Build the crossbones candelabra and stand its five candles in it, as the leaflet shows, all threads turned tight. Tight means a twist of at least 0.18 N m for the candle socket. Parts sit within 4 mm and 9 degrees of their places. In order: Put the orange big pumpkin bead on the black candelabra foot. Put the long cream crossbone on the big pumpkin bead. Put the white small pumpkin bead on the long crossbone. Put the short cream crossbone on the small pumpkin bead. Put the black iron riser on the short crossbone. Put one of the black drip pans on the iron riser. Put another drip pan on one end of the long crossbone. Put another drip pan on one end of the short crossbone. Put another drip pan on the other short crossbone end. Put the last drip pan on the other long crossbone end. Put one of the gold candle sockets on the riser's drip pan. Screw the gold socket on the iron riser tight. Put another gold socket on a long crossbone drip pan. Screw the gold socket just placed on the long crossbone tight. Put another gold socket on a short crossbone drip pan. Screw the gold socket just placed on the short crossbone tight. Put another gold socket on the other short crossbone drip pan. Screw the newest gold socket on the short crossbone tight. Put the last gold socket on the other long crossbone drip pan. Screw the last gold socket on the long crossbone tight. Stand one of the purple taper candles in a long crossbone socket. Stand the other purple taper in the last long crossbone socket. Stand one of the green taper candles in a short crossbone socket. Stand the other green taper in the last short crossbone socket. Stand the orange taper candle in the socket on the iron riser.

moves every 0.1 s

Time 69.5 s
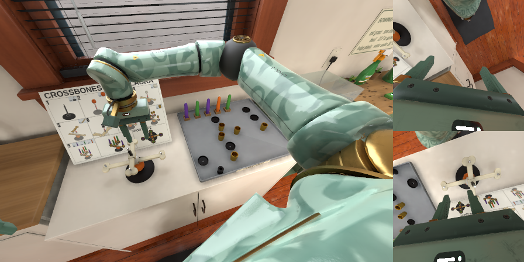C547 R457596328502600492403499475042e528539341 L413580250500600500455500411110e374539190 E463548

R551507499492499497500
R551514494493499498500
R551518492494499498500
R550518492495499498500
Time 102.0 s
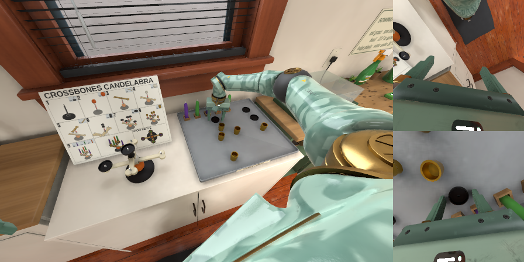C547 R528640396500600500400500506062e567557341 L413580250500600500455500411110e374539190 E463548

R500499500500500500477
hold
hold
hold
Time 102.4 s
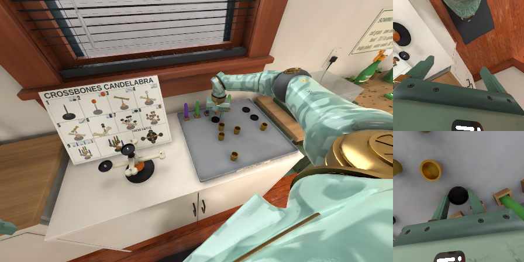C547 R527639396500600500400500506045e567557341 L413580250500600500455500411110e374539190 E463548

R500495499
R500486499500500500494
R498481498500498500500
R494480495500494500500
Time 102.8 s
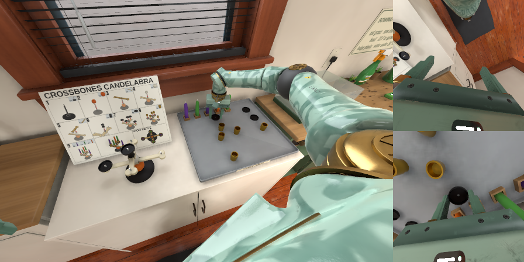C547 R527634395500600500400500503045e568555342 L413580250500600500455500411110e374539190 E463548

R487482492500487500500
R479485488500481500500
R472485483500474500500
R466482479500468500500
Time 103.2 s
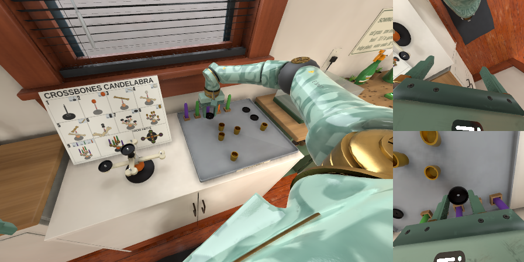C547 R518628390500600500403500477045e568551342 L413580250500600500455500411110e374539190 E463548

R461479476500464500500
R459478475500462500500
R459479475500462500500
R459479475500462500500
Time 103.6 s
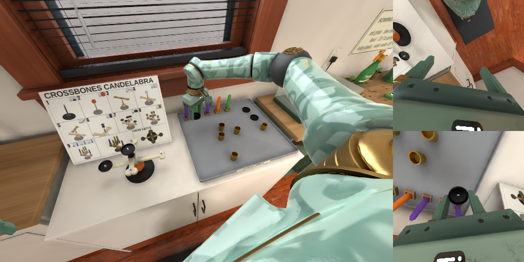C547 R498618379500600501436500423044e561546344 L413580250500600500455500411110e374539190 E463548

R459479475500461500500
R459480475500461500500
R459482475500462500500
R458484475500461500500
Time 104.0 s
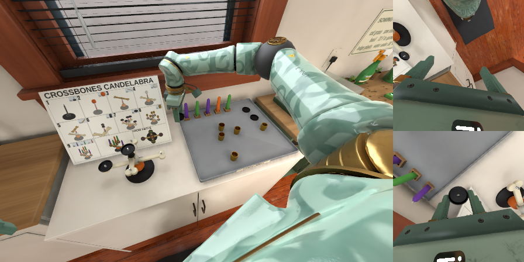C547 R480609368500600500491500400044e549540345 L413580250500600500455500411110e374539190 E463548

R459487475500461500500
R459489475500462500500
R459492475500461500500
R459495475500461500500
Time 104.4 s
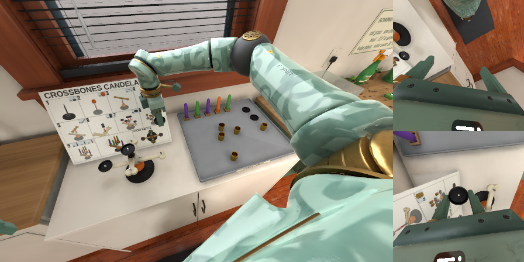C547 R462605357501600500549500413044e533537343 L413580250500600500455500411110e374539191 E463548

R461498476500463501500
R463500478500465501500
R468502480500469500500
R474503484501475500500
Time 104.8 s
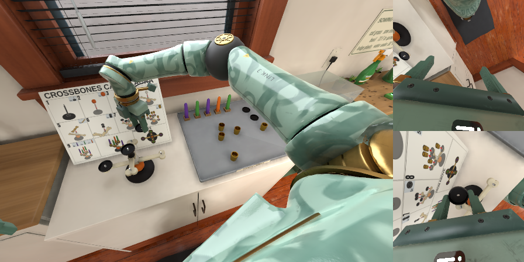C547 R448606349501600500582499443044e517537337 L413580250500600500455500411110e374539191 E463548

R482502489501483501500
R491500494500491501500
R496500497500495500500
R497500498500497500500
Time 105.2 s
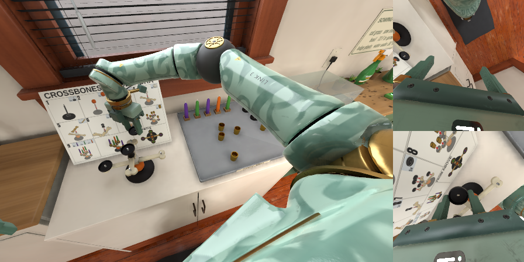C547 R442607346500600500591500459044e512538335 L413580250500600500455500411110e374539190 E463548

R498500498500498500500
hold
hold
hold
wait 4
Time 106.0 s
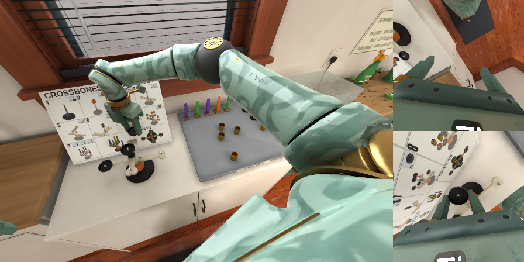C547 R442607346500600500592500460044e511538334 L413580250500600500455500411110e374539190 E463548

R499499496
R497499491
R495500486
R495501483
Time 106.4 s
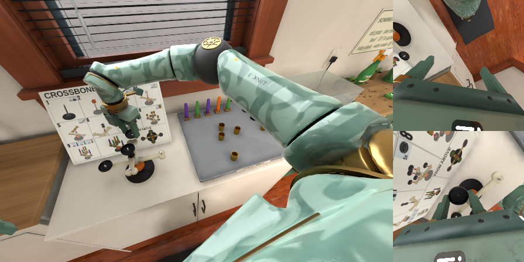C547 R440607342500600501592500460044e510538334 L413580250500600500455500411110e374539190 E463548

R496504487
R498507493
R500509497
R500509499
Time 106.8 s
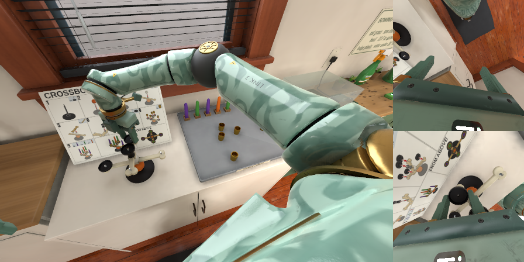C547 R439610339500600500592500460044e509539333 L413580250500600500455500411110e374539190 E463548

R500509500500500501500
R501507500
R501504499
hold
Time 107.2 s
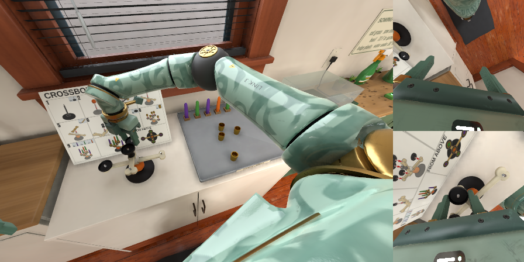C547 R439613339500600500592500460044e509541333 L413580250500600500455500411110e374539190 E463548

hold
R500500500500500500518
hold
hold
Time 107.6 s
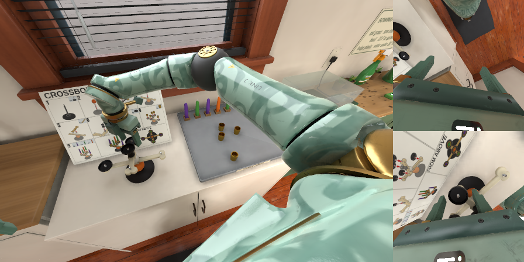C547 R439613339500600500592500460062e509541333 L413580250500600500455500411110e374539190 E463548

hold
R501498500
R501491500
R502483500
R509479503500503500500
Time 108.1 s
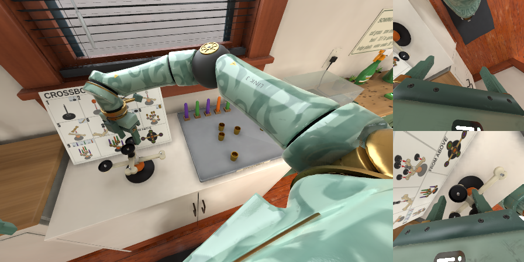C547 R439611339500600500592500460062e510539334 L413580250500600500455500411110e374539190 E463548

R519479508500506500500
R531490513500510500500
R541501517500513500500
R546507520499514499500
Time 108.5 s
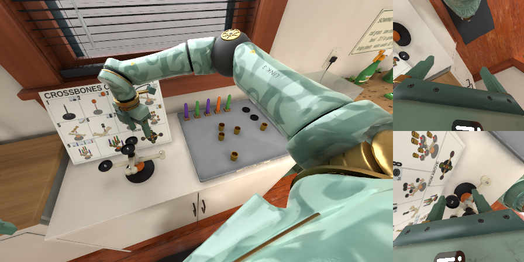C547 R449605343499600501587501450062e523535340 L413580250500600500455500411110e374540191 E463548

R548508521499515499500
R548508520500515500500
R548508520500515500500
R549509521500515499500
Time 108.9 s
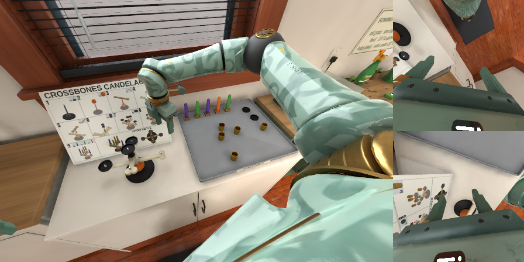C547 R473609353499600501571501430062e543537344 L413580250500600500455500411110e374539190 E463548

R549509521500515499500
R548508520499515500500
R548508520499515500500
R548509521500515499500
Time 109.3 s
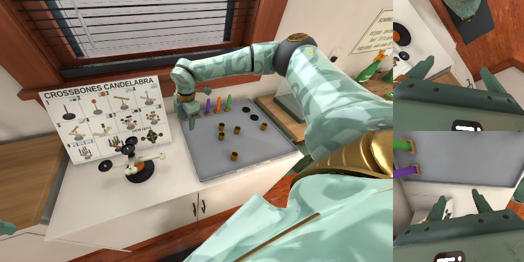C547 R492612361499600500555500417062e562539344 L413580250500600500455500411110e374539190 E463548

R548509521500515499500
R548508521500515500500
R549508520500515500500
R549508520500515499500
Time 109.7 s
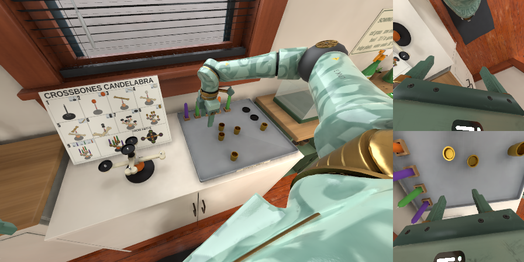C547 R516617371499600500532500405062e578541340 L413580250500600500455500411110e374539190 E463548

R548508521500515499500
R548508521501515500500
R548509521501515500500
R548508521500515499500
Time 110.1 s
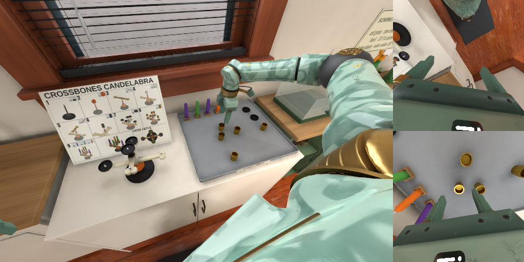C547 R537621380499600500509500400062e589544334 L413580250500600500455500411110e374539190 E463548

R548508521500515499500
R548508520500515500500
R548508520500515500500
R548509521501515499500
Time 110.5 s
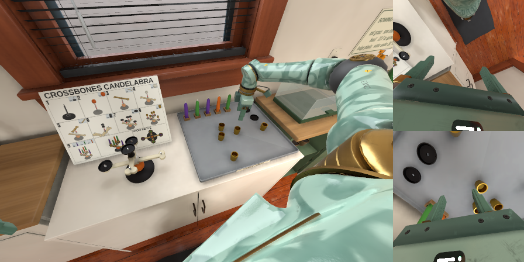C547 R558625389499600499486499401062e594545331 L413580250500600500455500411110e374539190 E463548

R548509521501515499500
R544507519500514500500e497502502
R538506516500512500500
R526504511501508499500
